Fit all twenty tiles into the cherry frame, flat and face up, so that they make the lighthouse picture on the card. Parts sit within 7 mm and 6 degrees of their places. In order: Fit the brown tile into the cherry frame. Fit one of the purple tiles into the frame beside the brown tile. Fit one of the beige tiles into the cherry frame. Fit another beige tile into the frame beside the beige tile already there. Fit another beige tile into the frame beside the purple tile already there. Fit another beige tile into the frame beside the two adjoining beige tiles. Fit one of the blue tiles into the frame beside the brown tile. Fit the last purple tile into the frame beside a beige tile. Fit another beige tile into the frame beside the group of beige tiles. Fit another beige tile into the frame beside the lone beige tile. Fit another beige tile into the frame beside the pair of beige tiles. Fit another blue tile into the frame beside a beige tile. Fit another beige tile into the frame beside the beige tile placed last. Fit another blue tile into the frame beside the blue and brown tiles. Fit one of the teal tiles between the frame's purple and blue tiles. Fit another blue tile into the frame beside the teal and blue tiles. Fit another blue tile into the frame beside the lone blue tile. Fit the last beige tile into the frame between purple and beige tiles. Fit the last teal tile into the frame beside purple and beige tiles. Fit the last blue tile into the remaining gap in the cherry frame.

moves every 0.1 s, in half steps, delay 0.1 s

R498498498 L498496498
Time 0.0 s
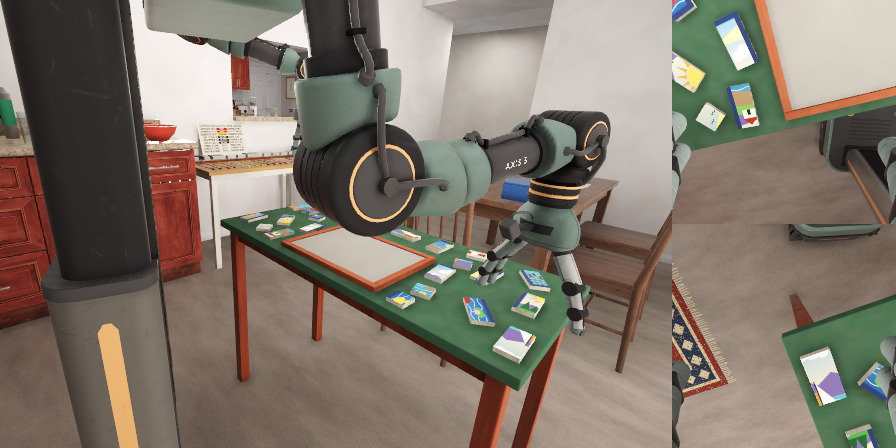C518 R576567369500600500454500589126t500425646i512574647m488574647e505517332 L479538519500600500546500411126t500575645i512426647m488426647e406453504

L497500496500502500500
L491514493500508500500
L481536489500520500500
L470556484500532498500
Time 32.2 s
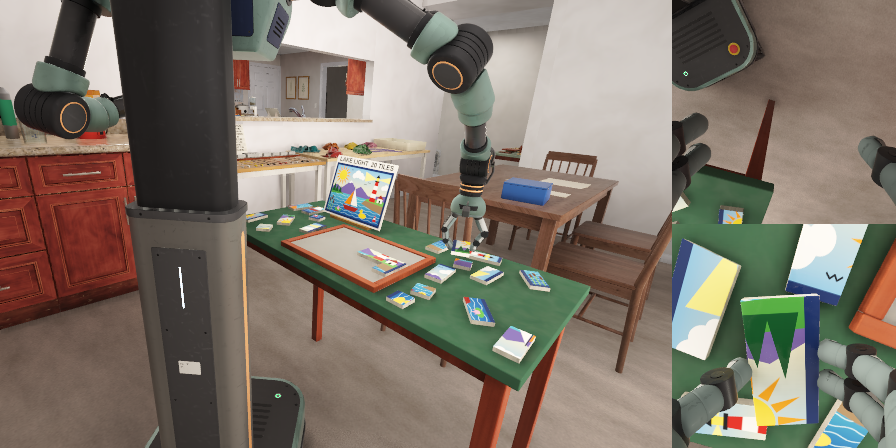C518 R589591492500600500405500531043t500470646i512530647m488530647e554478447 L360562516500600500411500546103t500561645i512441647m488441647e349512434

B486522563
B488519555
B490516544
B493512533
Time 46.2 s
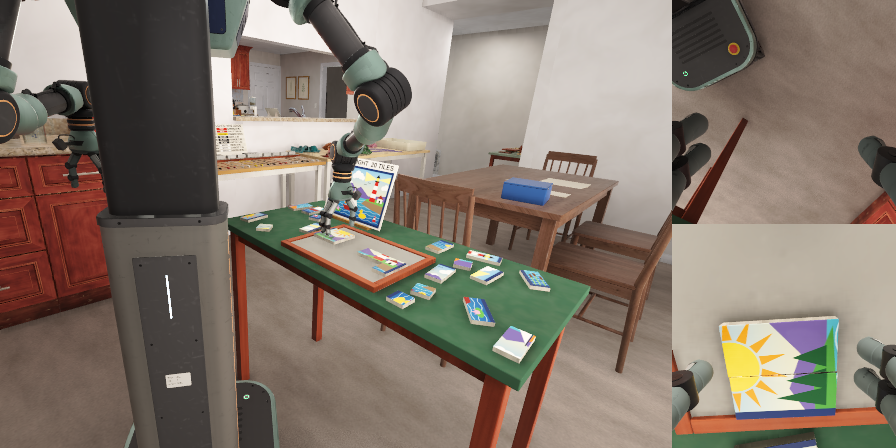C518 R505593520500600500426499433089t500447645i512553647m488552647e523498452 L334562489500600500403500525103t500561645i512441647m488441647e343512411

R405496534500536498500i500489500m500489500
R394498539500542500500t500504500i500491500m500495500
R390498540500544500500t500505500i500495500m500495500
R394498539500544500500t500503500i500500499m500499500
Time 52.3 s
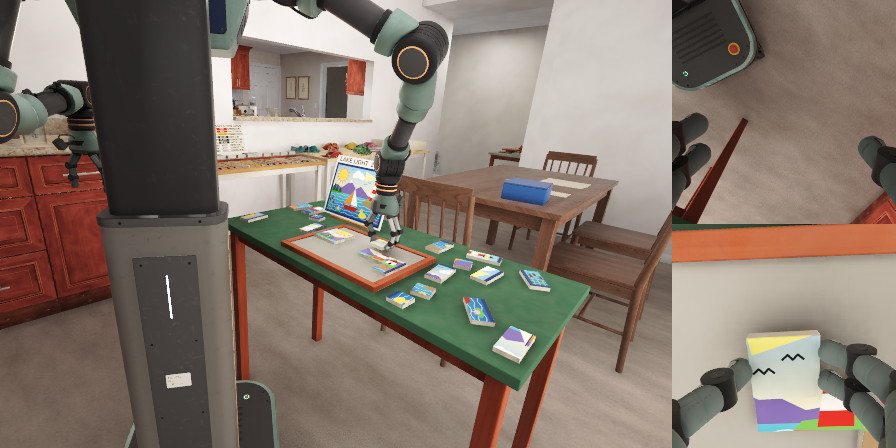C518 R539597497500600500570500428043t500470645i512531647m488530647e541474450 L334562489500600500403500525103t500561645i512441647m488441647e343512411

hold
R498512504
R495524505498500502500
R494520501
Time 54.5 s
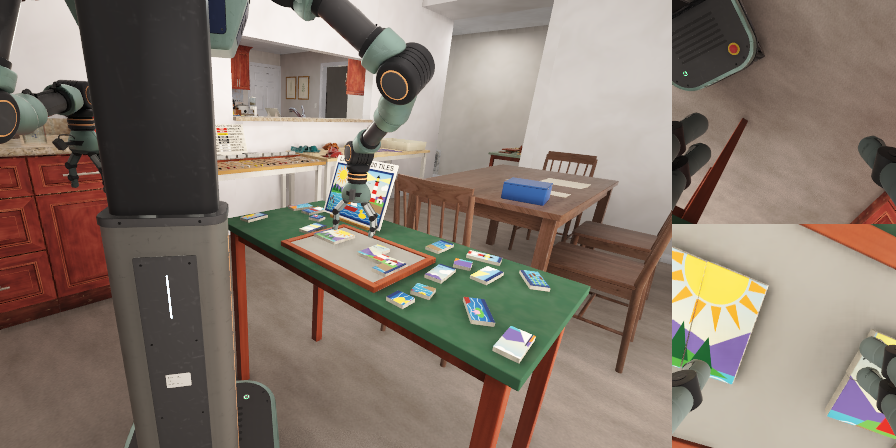C518 R512592514500600499596500472105t500439646i512560647m488560647e531490451 L334562489500600500403500525103t500561645i512441647m488441647e343512411

R392498571502466500500m500501500
R394498569502468500500
R394500569500468500500
R396500567500468500500
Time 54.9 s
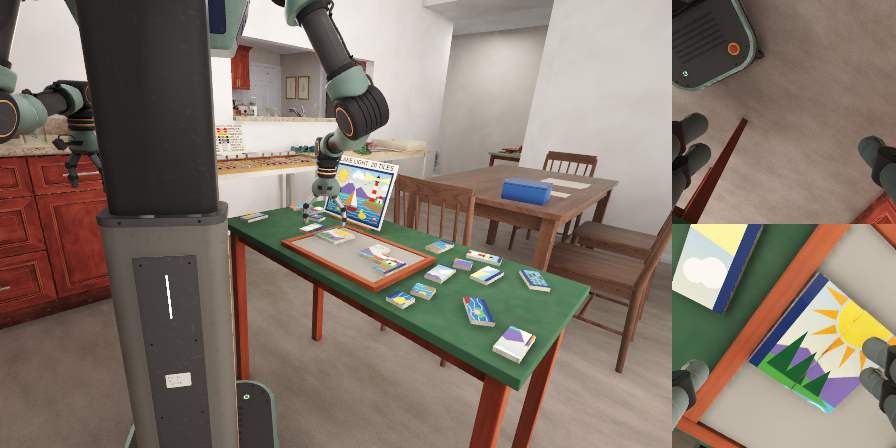C518 R489592530500600500600500497106t500438646i512561646m488561647e508509457 L334562489500600500403500525103t500561645i512441647m488441647e343512411

R392498569500466500500
R394498567500464500500
R394498569500464500500
R394498571502460500500
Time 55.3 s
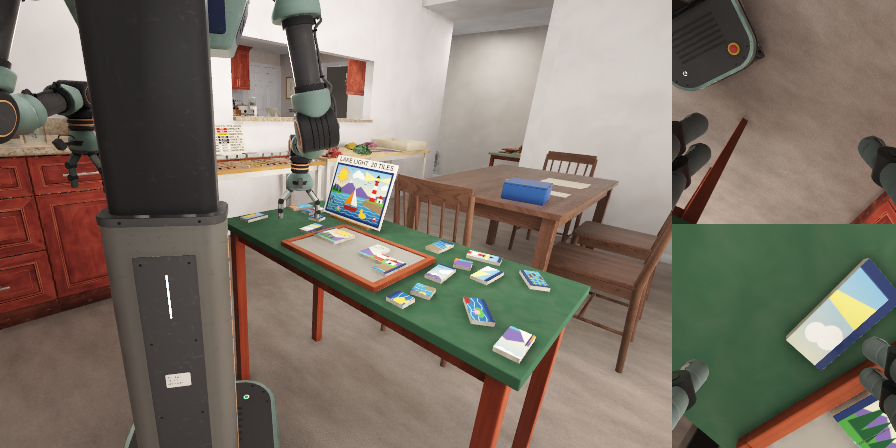C518 R466592545500600499597500523106t500438646i512561646m488561647e483517469 L334562489500600500403500525103t500561645i512441647m488441647e343512411

R394498569502458500500
R397498565500456500500
R396498567500452500500
R398504567502448500500
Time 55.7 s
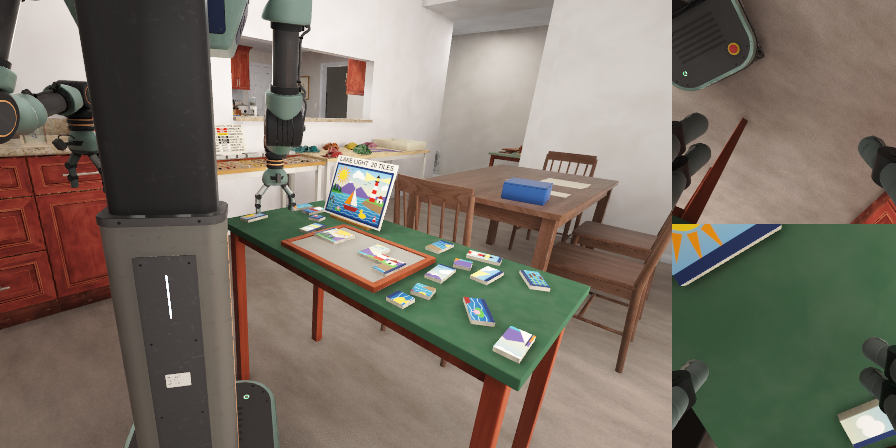C518 R443592560500600499584500555106t500438646i512561646m488561647e463515486 L334562489500600500403500524103t500561645i512441647m488441647e343512411

R403510564502450500500
R425512549502460500500
R454512528502472500500
R478508511500486502500
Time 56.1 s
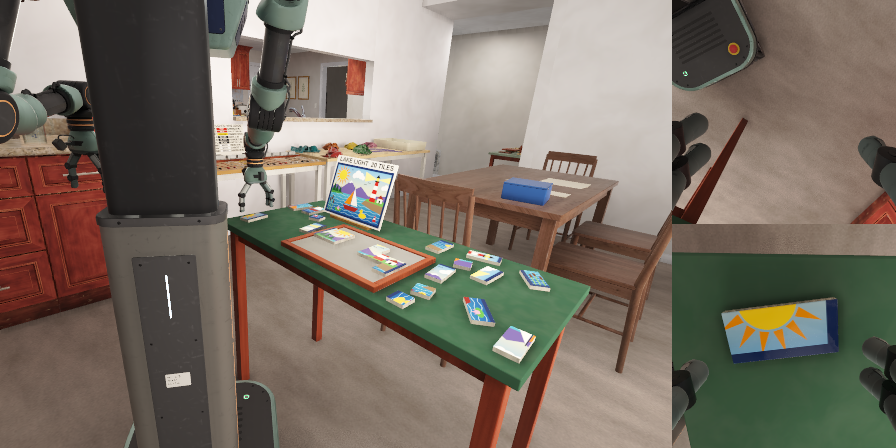C518 R427595571501600500563500577106t500438646i512561646m488561647e451507502 L334562490500600500403500525103t500561645i512441647m488441647e343512411

R496500501500496502500
hold
hold
hold
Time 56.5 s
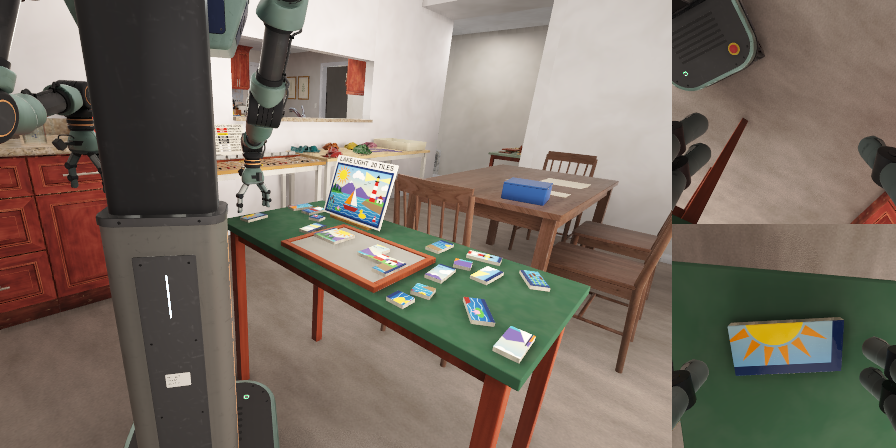C518 R426595572500600500562500579106t500438646i512561646m488561647e451506503 L334562489500600500403500525103t500561645i512441647m488441647e343512411

hold
R502500498
hold
hold
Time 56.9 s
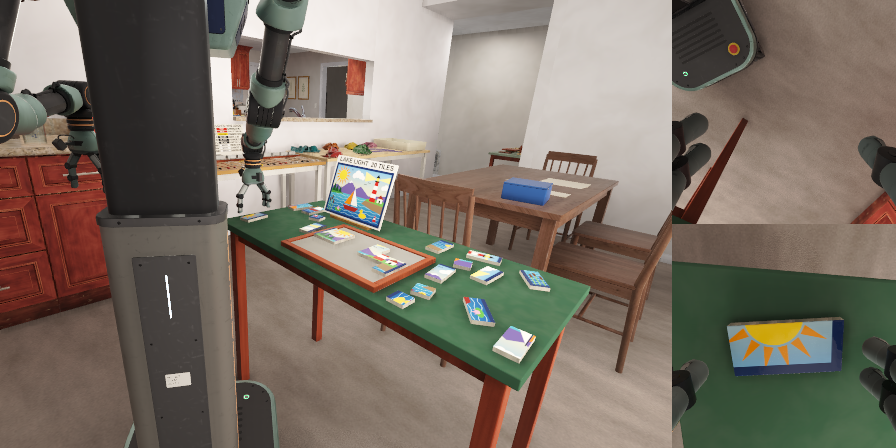C518 R426596572500600499562500579106t500438646i512561646m488561647e451506503 L334562489500600500403500525103t500561645i512441647m488441647e343512411

R504522499502500500500t500503500i500496500m500497500
R504544501502498498500t500505500i500494500m500495500
R502542502
R500526502i500494500m500495500
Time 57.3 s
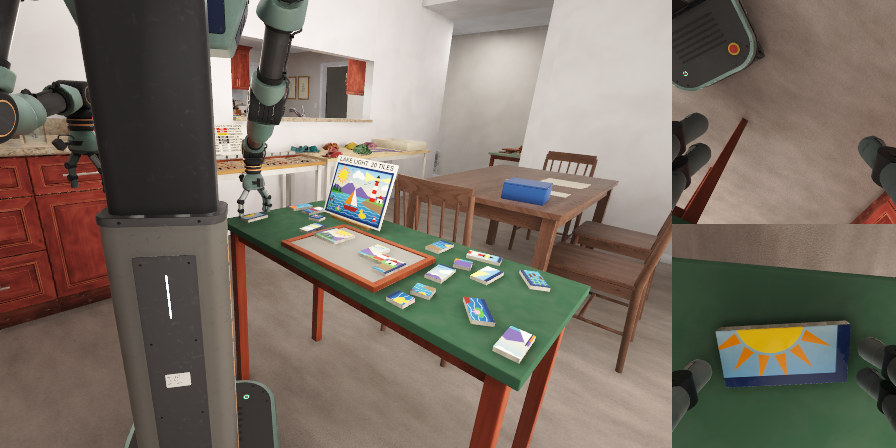C518 R427603572501600500561499579098t500442646i512556646m488557647e450502509 L334562489500600500403500525103t500561645i512441647m488441647e343512411

R500512498t500502500i500494500m500495500
Rt500497500i500499500m500495500
Rm500495500
Rt500502500i500497500m500499500
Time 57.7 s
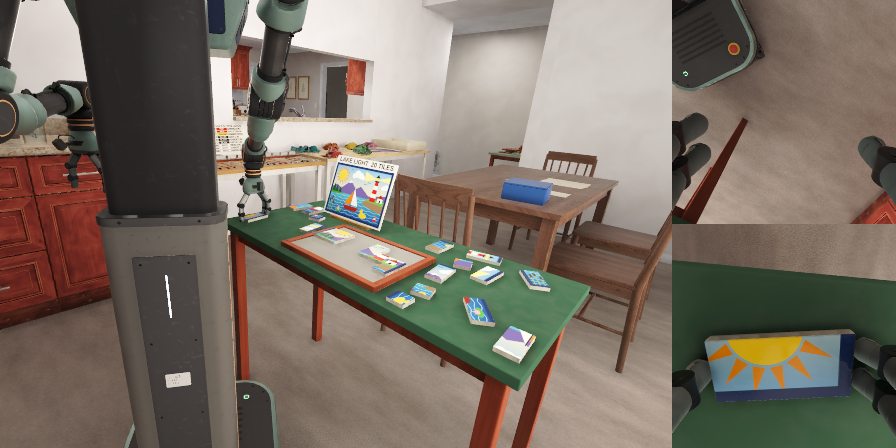C518 R427604572501600500561499579096t500440646i512554646m488553646e450500511 L334562489500600500403500524103t500561645i512441647m488441647e343512411

Rt500507501i500494501m500496501
Rt500510501i500492501m500494501
Rt500510501i500492501m500492501
R502496498t500511500i500491500m500491500
R502484498
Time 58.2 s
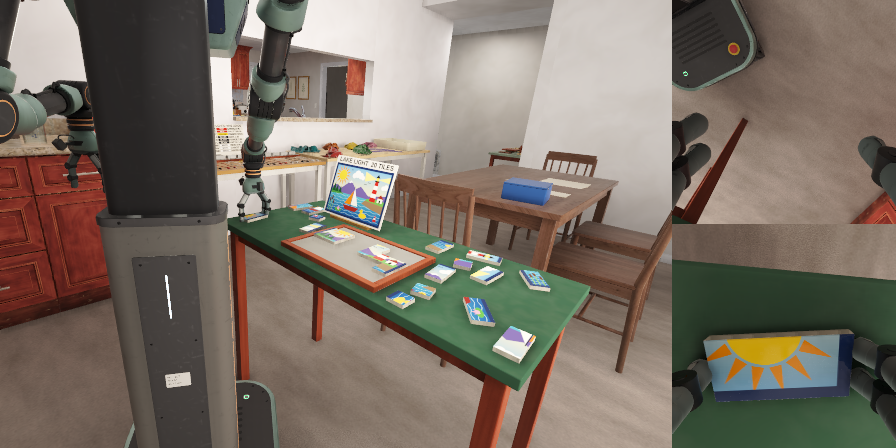C518 R426604572501600500561499579092t500443646i512552647m488552647e450501511 L334562489500600500403500525103t500561645i512441647m488441647e343512411

R504470499i500491500
R519460490500496502500m500493500
R539454483500490502500
R570458471500476500500
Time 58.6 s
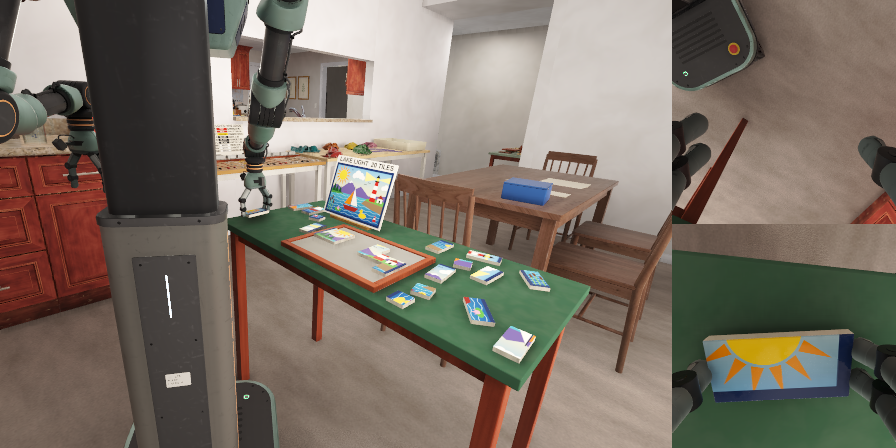C518 R431597570500600500558500581092t500442645i512552646m488552647e454508500 L334562490500600500403500525103t500561645i512441647m488441647e343512411

R598466462500464500500
R615478454500454500500
R621490453500448500500
R625498452498442500500
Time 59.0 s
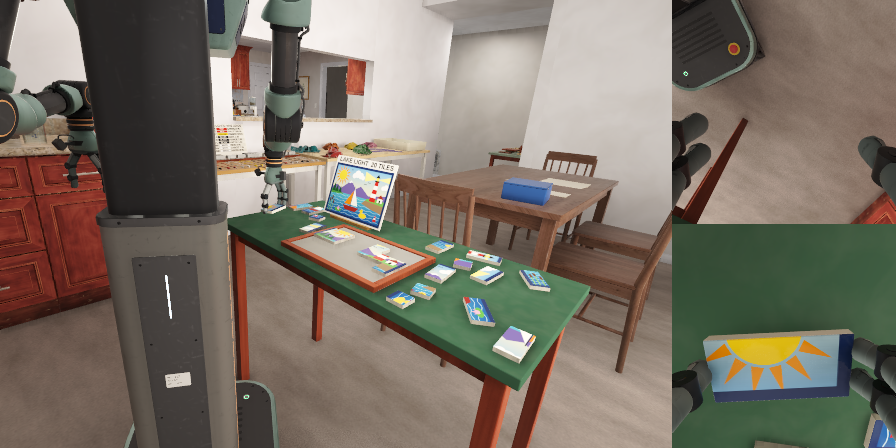C518 R454592561500600501529500596092t500443645i512552646m488552647e470516485 L334562489500600500403500525103t500561645i512441647m488441647e343512411

R627498450498438500500
R625498452500438500500
R626498450500436500500
R624498449500436500500
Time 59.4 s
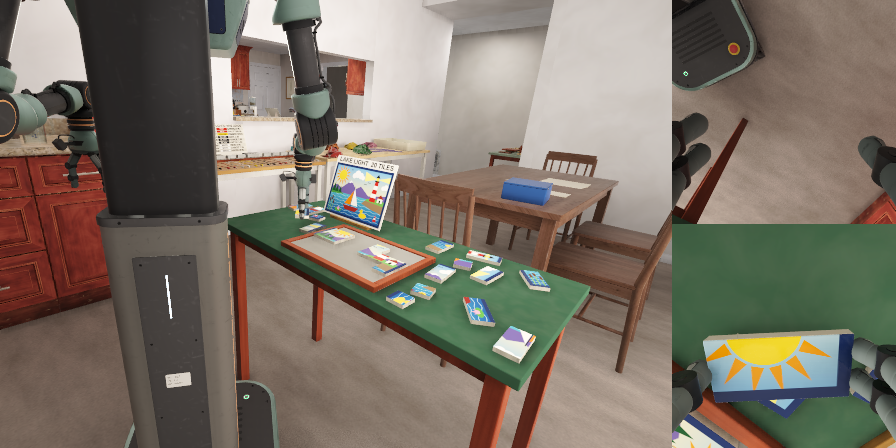C518 R481592551500600500483500598092t500443645i512552646m488552647e494514475 L334562489500600500403500525103t500561645i512441647m488441647e343512411

R626500450500436500500
R623504451502438500500
R626512450504440502500
R602516457504454502500
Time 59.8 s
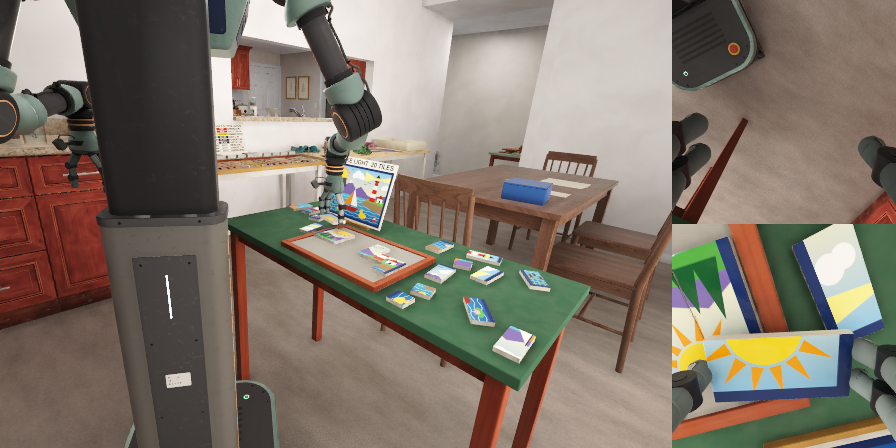C518 R508593540499600501440498580092t500443645i512552646m488552647e517504467 L334562489500600500403500525103t500561645i512441647m488441647e343512411

R570516471506474503500
R534508484504488502500
R511502493
hold
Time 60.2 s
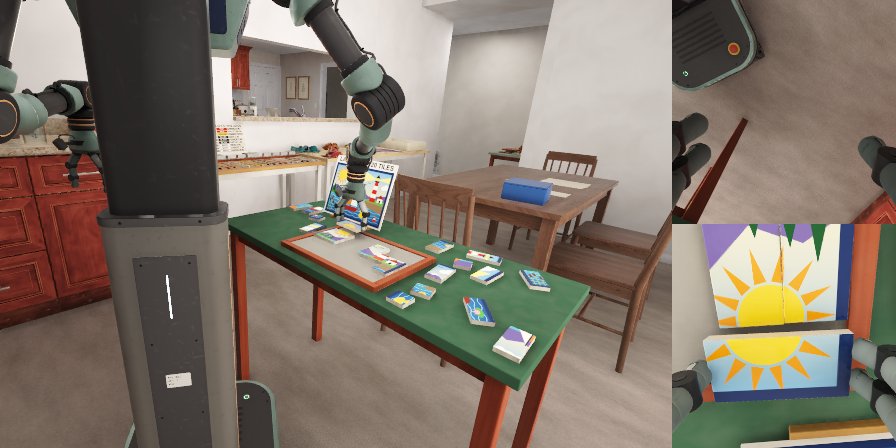C518 R518596536497600503430495571092t500443645i512552646m488552647e524499465 L334562489500600500403500524103t500561645i512441647m488441647e343512411

R498498500
hold
hold
R498496498
R496496498
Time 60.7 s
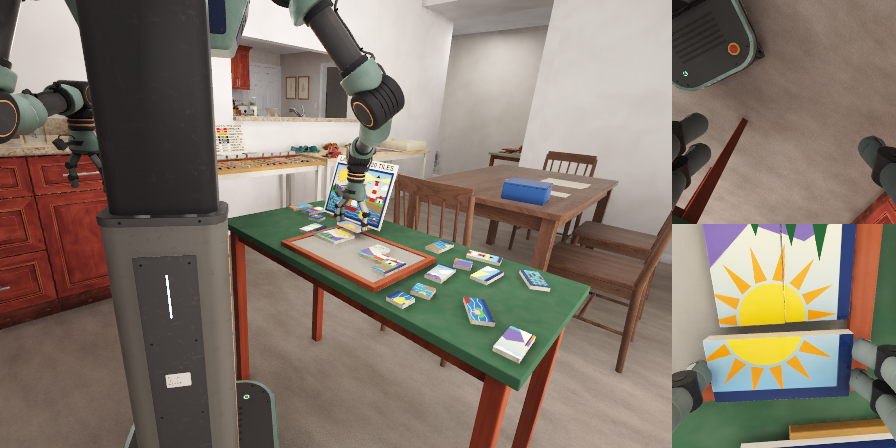C518 R518596536497600503430496572092t500443645i512552646m488552647e524499465 L334562489500600500403500525103t500561645i512441647m488441647e343512411

hold
hold
R498500500
R498504502502500500500
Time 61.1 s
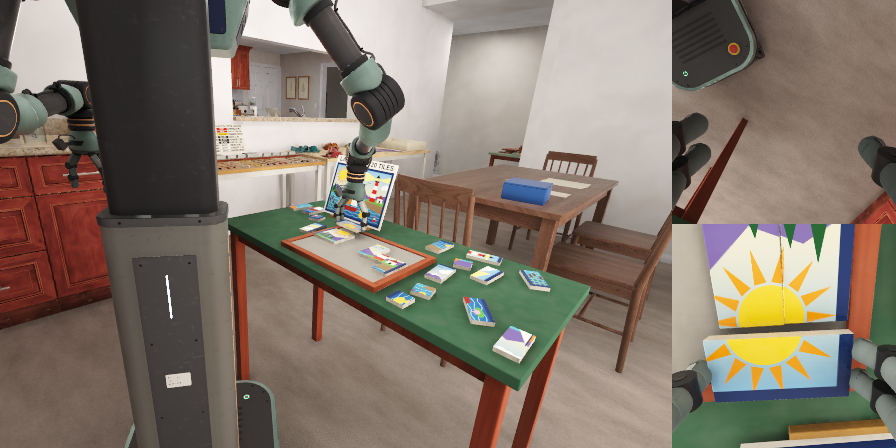C518 R517596536497600503430496572092t500443645i512552646m488552647e523499465 L334562489500600500403500525103t500561645i512441647m488441647e343512411

R496508503502498502500
R496508501
R498506498
R497504496
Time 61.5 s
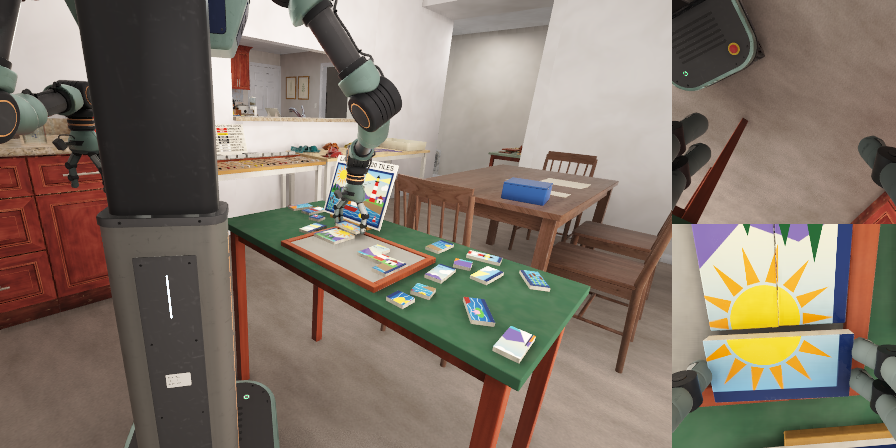C518 R517598537496600504430494571092t500443645i512552646m488552647e522500466 L334562489500600500403500525103t500561645i512441647m488441647e343512411

R497502496
R497502496
R498502498
R498502498
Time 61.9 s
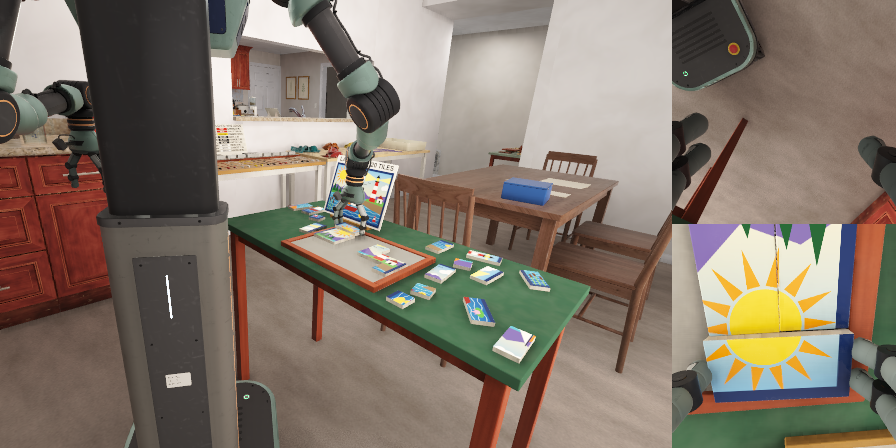C518 R516599536496600504430494571092t500443645i512552646m488552647e521501465 L334562489500600500403500525103t500561645i512441647m488441647e343512411

R500504498
R498504500
R498500502
R498498502
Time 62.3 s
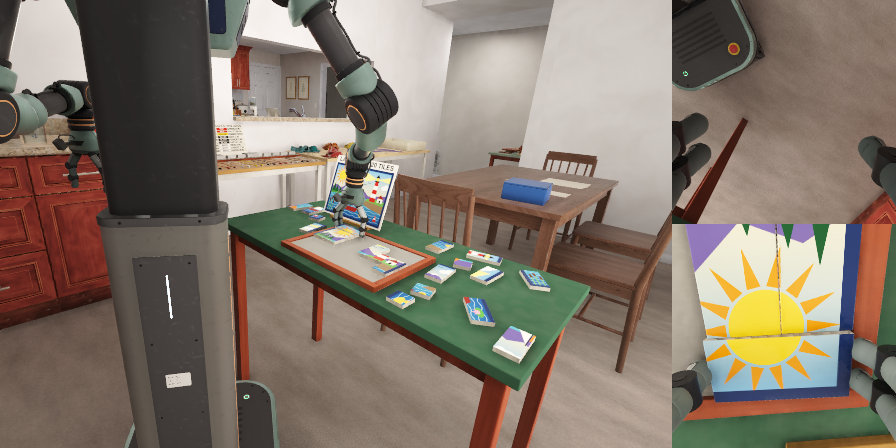C518 R516600537496600504430494571092t500443645i512552646m488552647e520502466 L334562489500600500403500525103t500561645i512441647m488441647e343512411

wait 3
Rt500506501i500496500m500496500
R500500498t500499500i500500501m500500501
Rt500498500i500501500m500502500
R498496498t500497500i500503500m500503500
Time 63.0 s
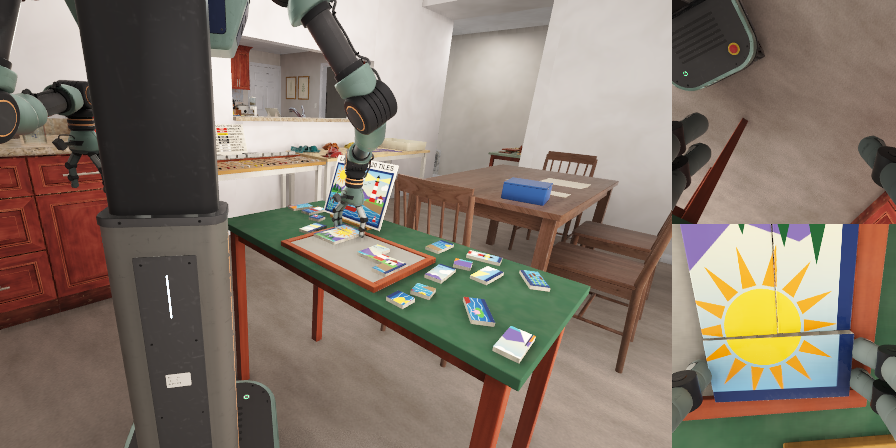C518 R516601537496600504430494571094t500441645i512553647m488553647e520502466 L334562489500600500403500525103t500561645i512441647m488441647e343512411

R498484498t500497500i500504500m500504500
R500472500t500496500i500506500m500506500
R500466500497500496500t500499500
R500466500493500491500t500501500
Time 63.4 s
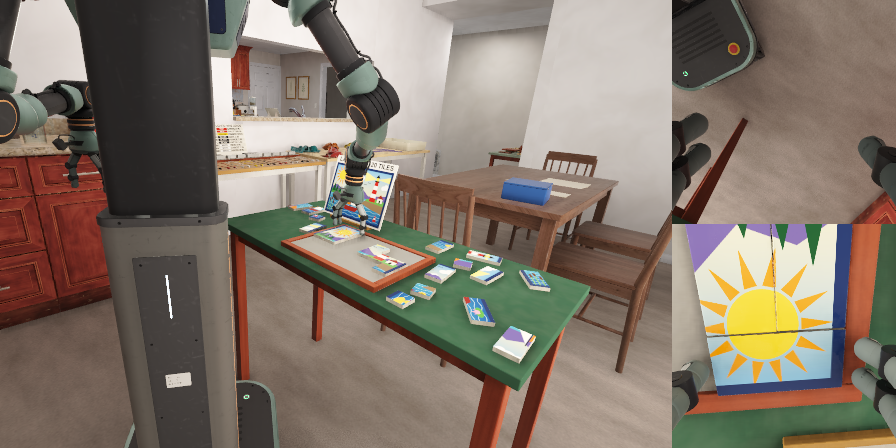C518 R516597537496600504430495571103t500437645i512558647m488558647e523500465 L334562489500600500403500525103t500561645i512441647m488441647e343512411

R498478498495500493500
hold
R500498498
hold
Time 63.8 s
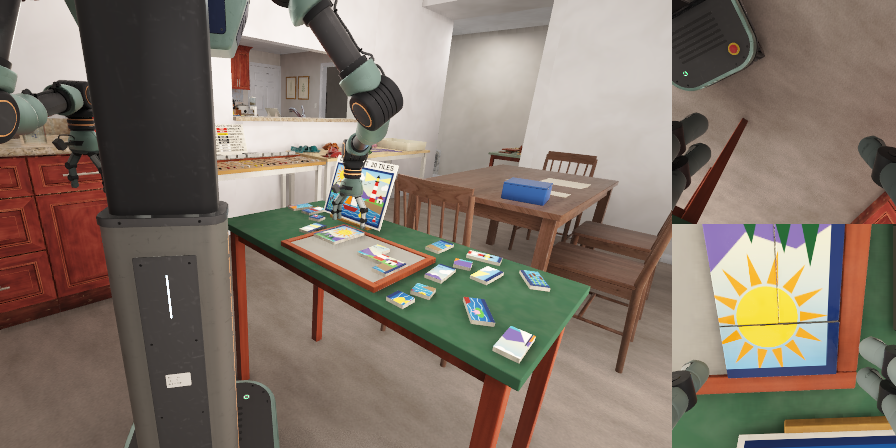C518 R516593537500600500430500571103t500439645i512559647m488559647e523499466 L334562489500600500403500525103t500561645i512441647m488441647e343512411

R498498502t500506500i500496500m500496500
R488492517500496500500t500514500i500488500m500489500
R473488537498490500500m500489500
R451492566500486500500i500488500m500489500
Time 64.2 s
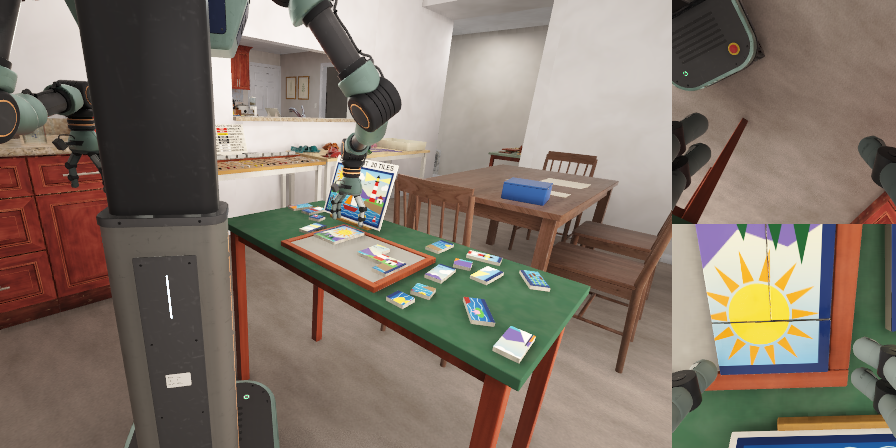C518 R514592541500600500427500569084t500450645i512550647m488551647e520501468 L334562489500600500403500525103t500561645i512441647m488441647e343512411

R432496592500482500500t500504500i500489500m500488500
R424498601500480500500t500503500i500495500m500495500
R426498603500480498500t500505500i500495500m500495500
R426504601500480498500t500499500i500499500m500499500
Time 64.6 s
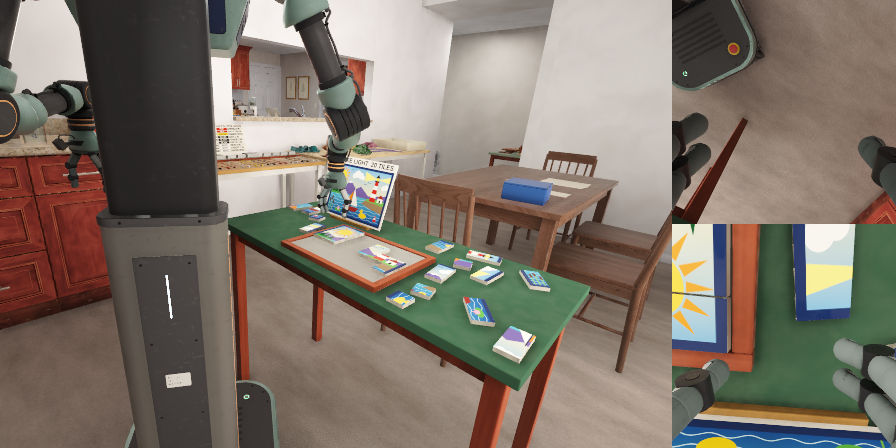C518 R499592562500600500418500558070t500454645i512542647m488542647e502509486 L334562490500600500403500525103t500561645i512441647m488441647e343512411

R429510600500480500500t500500501i500495499m500495499
R446512572502486500500t500503500i500498500m500498500
R468510542502492498500
R486506516
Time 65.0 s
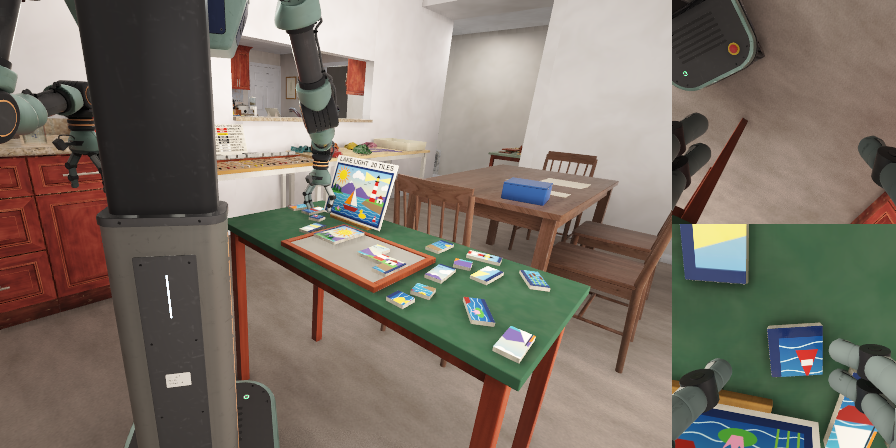C518 R487595579500600499412500548065t500457646i512539646m488539647e487506505 L334562490500600500403500525103t500561645i512441647m488441647e343512411

Rt500501500i500499500m500498500
R502498498t500504500i500496500m500495500
Rt500502500i500499500m500499500
Ri500501500m500501500
